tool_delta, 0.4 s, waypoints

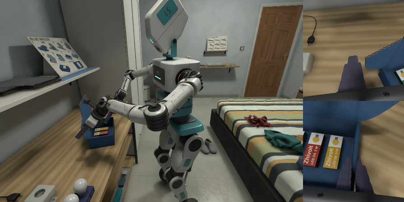R -377 565 1002, -56 82 -14, -23 0 97, 9. L -410 456 660, -71 71 -1, -2 0 100, 0. Base. Camera 616, -1 37 93, 100 3 0

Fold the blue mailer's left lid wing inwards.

R500500500500500500491 L484525484 B500500500
